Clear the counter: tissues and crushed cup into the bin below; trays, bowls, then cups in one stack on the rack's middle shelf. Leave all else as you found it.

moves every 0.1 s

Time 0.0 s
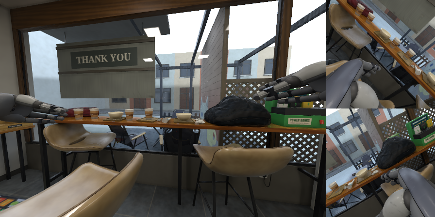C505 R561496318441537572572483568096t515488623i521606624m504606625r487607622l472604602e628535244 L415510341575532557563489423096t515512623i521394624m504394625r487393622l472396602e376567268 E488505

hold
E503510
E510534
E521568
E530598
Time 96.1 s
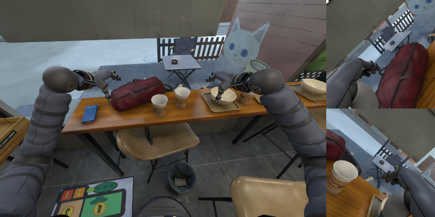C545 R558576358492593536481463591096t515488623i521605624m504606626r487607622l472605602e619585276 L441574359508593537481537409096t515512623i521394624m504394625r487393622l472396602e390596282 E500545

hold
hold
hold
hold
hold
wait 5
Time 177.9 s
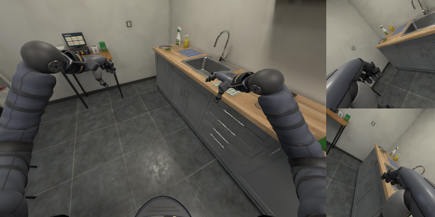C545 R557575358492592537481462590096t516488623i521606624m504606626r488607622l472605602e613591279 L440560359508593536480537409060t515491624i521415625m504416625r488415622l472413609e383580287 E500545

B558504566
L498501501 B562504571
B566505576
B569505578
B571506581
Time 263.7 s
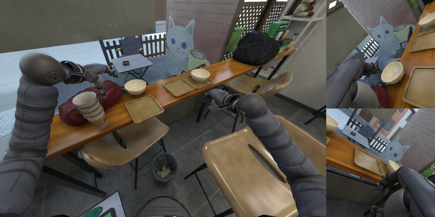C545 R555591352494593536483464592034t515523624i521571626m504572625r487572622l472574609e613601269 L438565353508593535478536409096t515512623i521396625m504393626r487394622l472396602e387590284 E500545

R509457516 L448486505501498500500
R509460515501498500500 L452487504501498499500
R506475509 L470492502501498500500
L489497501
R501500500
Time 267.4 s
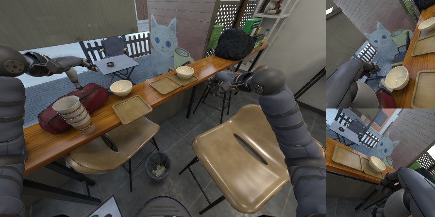C545 R558576356493593536481463591034t515523624i521571626m504572625r487572622l472574609e613593274 L420560353507593536481537409096t515512623i521396625m504393626r487394622l472396602e379587272 E500545

B483501426
B484501433
B486501445
B490501461
R497503504 B496500480
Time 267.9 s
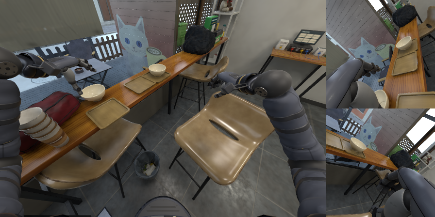C545 R558575353492593537481462591034t515523624i521571626m504572625r487572622l472574609e613593273 L419559350507593537481537409096t515512623i521396625m504393626r487394622l472396602e377587272 E500545

L495504504 B506500503
R494501502 L493503500 B520501526
B535502548
R495501503 L495503501 B546503563
B550504566
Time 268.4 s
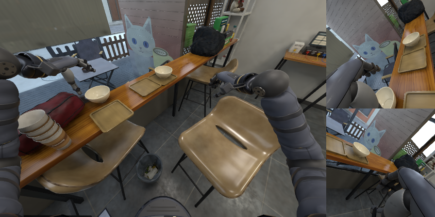C545 R557575354492593537481462591034t515523624i521571626m504572625r487572622l472574609e612593276 L418559351507593537481538409096t515512623i521396625m504393626r487394622l472396602e377586272 E500545

B547504562
B539503550
B525502531
R504500498 B509502515
B500502513
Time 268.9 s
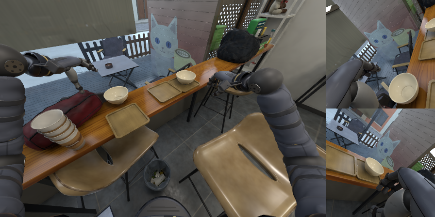C545 R557577357493593535481464591034t515523624i521571626m504572625r487572622l472574609e612593275 L419561354508593535481536409096t515512623i521396625m504393626r487394622l472396602e379586272 E500545

L500495487 B498502525
B498502543
R497501503 L497501502 B498502557
B498502566
L499503504 B498502569
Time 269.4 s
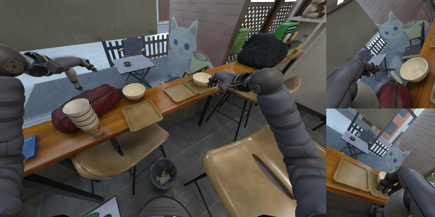C545 R557576358493593536481463591034t515523624i521571626m504572625r487572622l472574609e612593278 L419560354507593536481537409096t515512623i521396625m504393626r487394622l472396602e379586275 E500545

B498502568
R500497494 B498502562
B498502552
B499502538
B499502522
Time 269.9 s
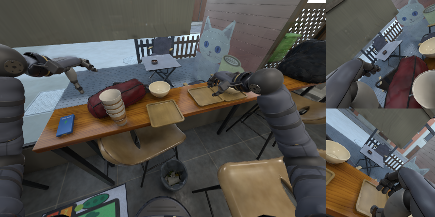C545 R557575358493593537481463591034t515523624i521571626m504572625r487572622l472574609e613593279 L419560354508593537481537409096t515512623i521396625m504393626r487394622l472396602e380587276 E500545

R503501500 L503500502
hold
R502499498
hold
hold
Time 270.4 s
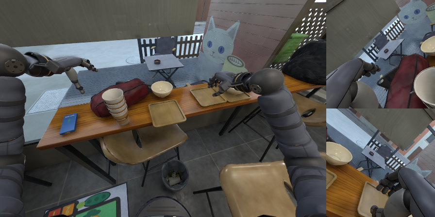C545 R558575358493593537481463591034t515523624i521571626m504572625r487572622l472574609e612593279 L419560355507593537481537409096t515512623i521396625m504393626r487394622l472396602e379586277 E500545

hold
hold
L501499499
hold
hold
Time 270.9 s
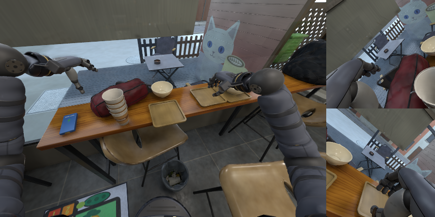C545 R558576358493593537481463591034t515523624i521571626m504572625r487572622l472574609e612593279 L419560355507593536481537409096t515512623i521396625m504393626r487394622l472396602e379586276 E500545

B500500500
hold
hold
hold
hold
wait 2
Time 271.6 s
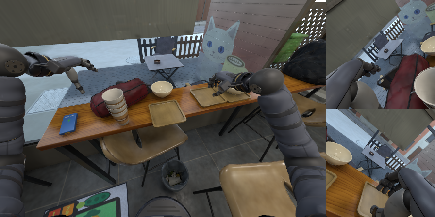C545 R558576358493593537481463591034t515523624i521571626m504572625r487572622l472574609e612593279 L419560355507593536481537409096t515512623i521396625m504393626r487394622l472396602e380586276 E500545

R516505510501505500500
R533509521502509500500
R540511525503511500500
R541511525503512500500
R539512525503512500500
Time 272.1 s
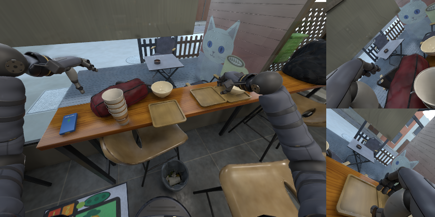C545 R575581369499591541497459591034t515523624i521571626m504572625r487572622l472574609e614594275 L419560354507593536481537409096t515512623i521396625m504393626r487394622l472396602e379586276 E500545

R538512525503511499500
R538511525503511499500
R539511525504512499500
R539511525504512500500
R539511525503511500500
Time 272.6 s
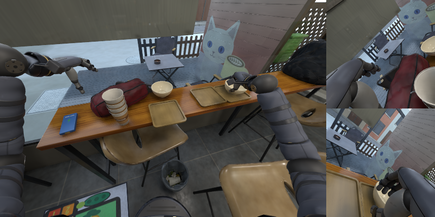C545 R597587383508589545515454588034t515523624i521571626m504572625r487572622l472574609e614596274 L419560354507593536481537409096t515512623i521396625m504393626r487394622l472396602e379586276 E500545

R539511525503511500500
R538511525503512499500
R538511525503512499500
R535511523503511499500
R522506514
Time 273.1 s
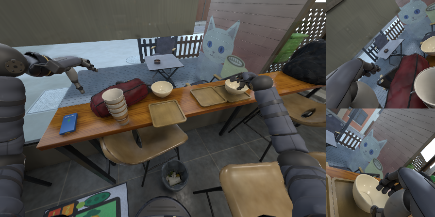C545 R617593396518587546532451581034t515523624i521571626m504572625r487572622l472574609e609596280 L419560354507593536481537409096t515512623i521396625m504393626r487394622l472396602e380586276 E500545

R508502505501502500500
hold
hold
hold
R499500500
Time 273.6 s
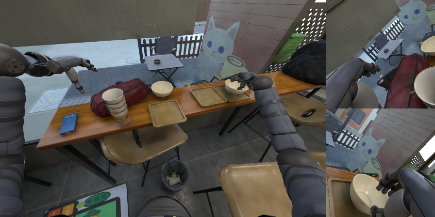C545 R618593396518587546532450580034t515523624i521571626m504572625r487572622l472574609e609596281 L419560355507593536481537409096t515512623i521396625m504393626r487394622l472396602e380586276 E500545

hold
hold
hold
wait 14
R499509502
R498519504
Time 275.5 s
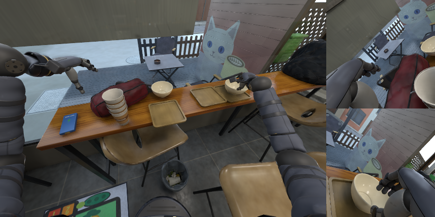C545 R617595397518587546532450581034t515523624i521571626m504572625r487572622l472574609e609596281 L419560355507593536481537409096t515512623i521396625m504393626r487394622l472396602e380586276 E500545

R499522504
R501519504501501499500
R501518504
R501517504500500500500
R502517504
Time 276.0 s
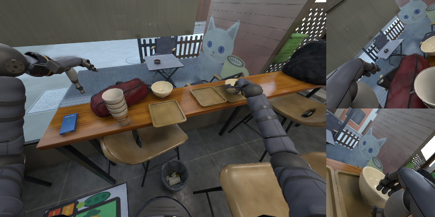C545 R617605399519586547533450580034t515523624i521571626m504572625r487572622l472574609e606600280 L419560355507593536481537409096t515512623i521396625m504393626r487394622l472396602e380586276 E500545

R503516504
R501510503
hold
hold
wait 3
R501499500
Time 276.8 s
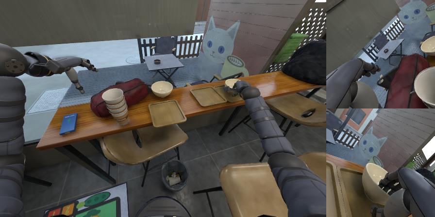C545 R618609400519586546532450580034t515523624i521571626m504572625r487572622l472574609e605601280 L419560354507593536481537409096t515512623i521396625m504393626r487394622l472396602e380586276 E500545

hold
hold
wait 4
Rt500504501i500493500m500495500r500495500l500495500
hold
Rt500504500i500493499m500495500r500495500l500495500
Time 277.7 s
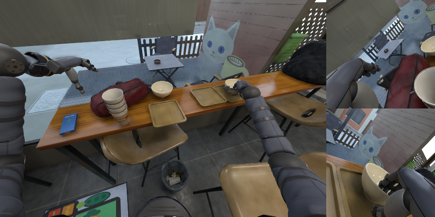C545 R618609400519586547533450580027t515525625i521566626m504568625r487569622l472570609e605601280 L419560354507593536481537409096t515512623i521396625m504393626r487394622l472396602e380586276 E500545

Rt500506500i500493500m500495500r500495500l500495500
Ri500494500m500495500r500495500l500495500
Rt500505500i500495500m500495500r500495500l501500500
Rt500505500i500493500m500495500r500495500
Rt500505500i500498500m500495500r500495500l500502500
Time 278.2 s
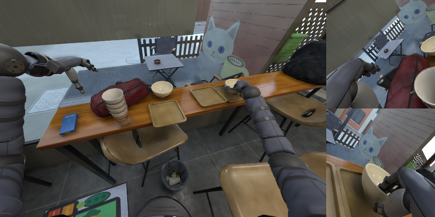C545 R618609400519586547532450580012t515533625i521559626m504560625r487561622l473568609e605601280 L419560354507593536481537409096t515512623i521396625m504393626r487394622l472396602e380586276 E500545

Rt500505500i500499499m500495500r500495500
Rt500501500m500495500r500494500
Rm500495500r500499500
Rt500504499i500498500m500499500r501498499
Rt501517495i500492498m500498498r501496499l500499500
Rt503528488i499486494m500494496r501496498
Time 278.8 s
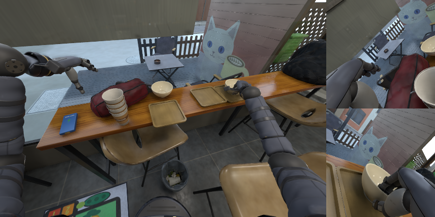C545 R618609400519587546532450580005t516536625i521557626m504555625r488557622l472568609e605601280 L419560354507593536481537409096t515512623i521396625m504393626r487394622l472396602e380586276 E500545

Rt504535483i499482492m500491495r501494498l500498500
Rl501498500
Rt503532484m501491496l501498500
Rl500498500
Ri497482492m501492496
hold
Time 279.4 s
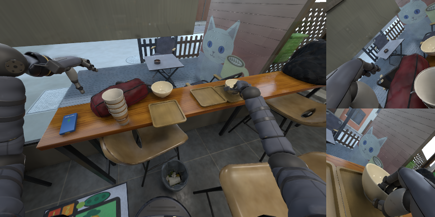C545 R618609400519586547532450580003t516538624i522557625m504554625r488556622l472566609e605601280 L419560354507593536481537409096t515512623i521396625m504393626r487394622l472396602e380586276 E500545

Rr500494498l501498499
hold
hold
hold
R501494498505500496500
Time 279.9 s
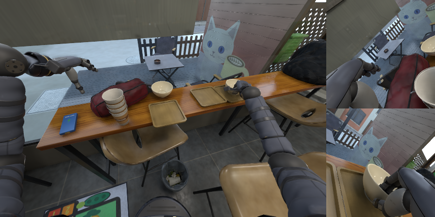C545 R618609400519586547532450580003t516538624i520557625m504554625r487556622l473564609e605601280 L419560354507593536481537409096t515512623i521396625m504393626r487394622l472396602e380586276 E500545

R499488498511500493500t502532484l499500500
R495485497513500491500
R489485497513499491500
R480485497510497494500e495510493
R469487497506495497500t501529485l501499500e496506496
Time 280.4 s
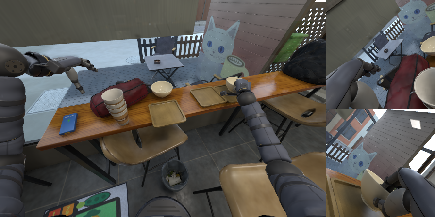C545 R614602399528573563523431569000t517539624i519556625m504552624r488554621l472564609e603607275 L419560354507593536481537409096t515512623i521396625m504393626r487394622l472396602e379586276 E500545

R459489497503494498500e493506500
R452492496501494499500e490507502
R448493496500493500500
R447493496500493500500t500529486m501495498l500499500
R448493497501493500500
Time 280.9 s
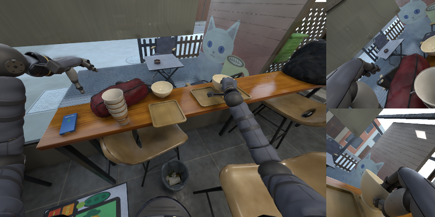C545 R589598398521571567514430570000t517539623i519556625m504552624r488554621l473564609e598610276 L419560354507593536481537409096t515512623i521396625m504393626r487394622l472396602e379586276 E500545

R448493497501493500500
R448493496501492499500
R448493496501492499500e485503509
R448493497500493500500e483502510
R448493497500493500500e480502511
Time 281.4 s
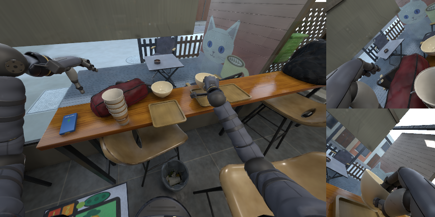C545 R560595396512571569504430571000t517539623i519556625m505552624r488554621l473564609e588612281 L419560354507593536481537409096t515512623i521396625m504393626r487394622l472396602e379586276 E500545

R448494496501493500500e479503510
R449493496501493500500
R449492496501493500500
R449493496501493500500t499529486m499496498r500496498
R448493497501492500500
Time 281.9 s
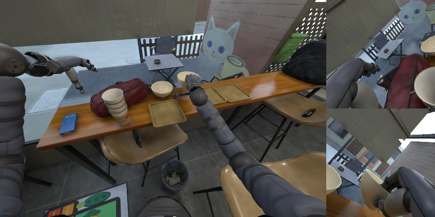C545 R532592395503571570495430571000t517539623i519556625m505552624r487554621l473564609e576613287 L419560354507593536481537409096t515512623i521396625m504393626r487394622l472396602e380586276 E500545

R448493497501492500500e477495512
R448493496501493500500e487488517
R449493496501493500500e493482520
R450493497501493500500e487484518
R453494497501493500500e479489513
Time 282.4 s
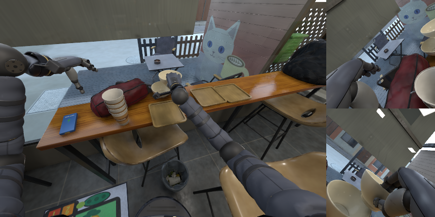C545 R504589393494571571486429569000t516539624i519556625m504552624r487553621l473564609e567607296 L419560354507593536481537409096t515512623i521396625m504393626r487394622l472396602e380586276 E500545

R469496497t498529486m501496498l500499500
hold
hold
hold
hold
